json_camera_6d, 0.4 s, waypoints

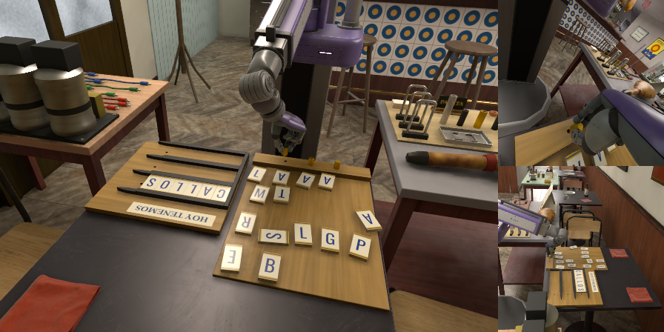R 103 -53 917, -3 82 57, 89 -24 40, 8, tips 15 36 121, 23 59 122, 7 60 123, -8 28 64, -17 31 56. Base. Camera 545, 3 -82 -57
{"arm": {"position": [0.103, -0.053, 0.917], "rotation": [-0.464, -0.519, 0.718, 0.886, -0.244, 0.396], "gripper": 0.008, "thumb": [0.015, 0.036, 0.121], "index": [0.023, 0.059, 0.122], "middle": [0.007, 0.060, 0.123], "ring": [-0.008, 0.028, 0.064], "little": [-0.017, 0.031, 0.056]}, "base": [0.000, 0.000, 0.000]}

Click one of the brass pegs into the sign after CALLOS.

{"arm": {"position": [0.032, -0.054, 0.890], "rotation": [0.001, -0.569, 0.822, 1.000, 0.019, 0.013], "gripper": 0.000, "thumb": [0.016, 0.051, 0.116], "index": [0.023, 0.054, 0.121], "middle": [0.006, 0.051, 0.119], "ring": [-0.008, 0.028, 0.064], "little": [-0.017, 0.031, 0.057]}, "base": [0.000, 0.000, 0.000]}
